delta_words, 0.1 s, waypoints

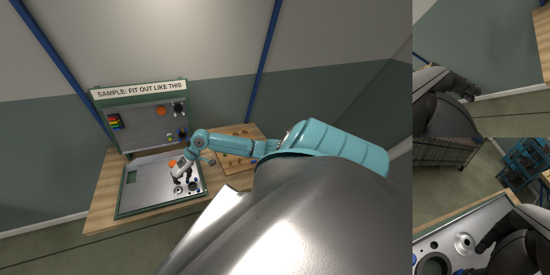R -103 575 289, 0 100 0, -85 0 -53, 14, tips 15 26 125, 15 68 126, 7 43 72. L -447 379 -98, 0 100 0, 76 0 -65, 96, tips 15 12 123, 21 -106 124, 4 -106 125. Base. Head -50 46. Camera 633, 0 72 69, 100 0 0

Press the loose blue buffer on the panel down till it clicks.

R left 3 down 7 near 2 tipaway 0 open 1t500500500i500500500m500500501 L right 0 B500500500 E501500
